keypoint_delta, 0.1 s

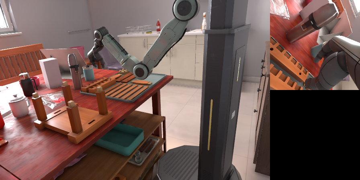R -287 301 1316, 18 94 28, -85 0 53, 34, tips 20 19 149, 20 92 150, 8 52 90, -13 48 80. Base. Camera 469, -3 36 93, 100 9 0

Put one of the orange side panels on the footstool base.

R512527534506493520514493516t500500500m500500499r500500500 B500500500
